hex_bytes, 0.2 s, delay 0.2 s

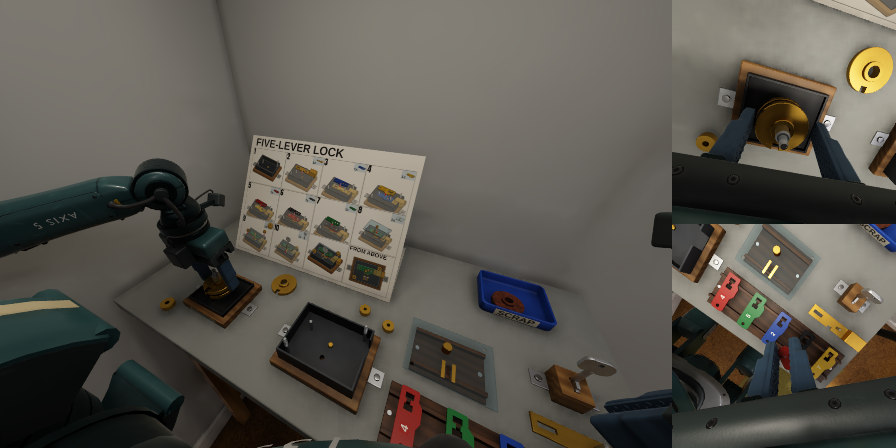R 226 227 56, -7 98 19, 92 -1 40, 12. L -235 343 309, 8 100 4, 92 -6 -39, 62. Base. Head 24 34. Camera 401, 0 57 82, 100 0 0

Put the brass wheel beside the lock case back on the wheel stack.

800800800800800800FEF808805793800800800638800800800800800
